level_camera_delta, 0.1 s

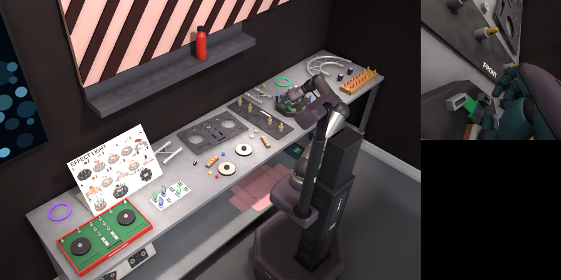R 485 1506 2023, -20 88 44, -91 0 -41, 16, tips 17 25 106, 17 69 108, 6 44 75, -10 40 66, -21 39 60. Base. Camera 1588, -1 67 75, 100 1 0

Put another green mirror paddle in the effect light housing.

R501527500500500500501t501500499i500500500m500500500r501500499l499500499
